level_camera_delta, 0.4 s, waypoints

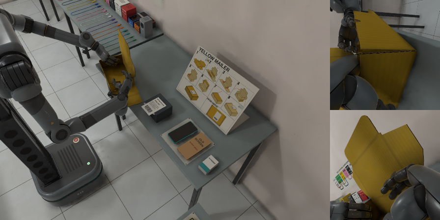R -260 1039 1052, -55 17 82, 75 -32 57, 53, tips 20 14 123, 27 83 125, 6 84 124, -16 85 121. L -320 1093 1254, 67 68 31, -42 0 91, 23, tips 17 -28 123, 25 -68 124, 6 -67 124, -14 -67 121. Base. Camera 1125, 1 79 61, 100 -1 0

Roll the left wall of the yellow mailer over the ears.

R500507500499500502503t497497501i500500500m500500500r500499500 L500503502500501500489t500495500i500504500m500507500r501509500 B500500500
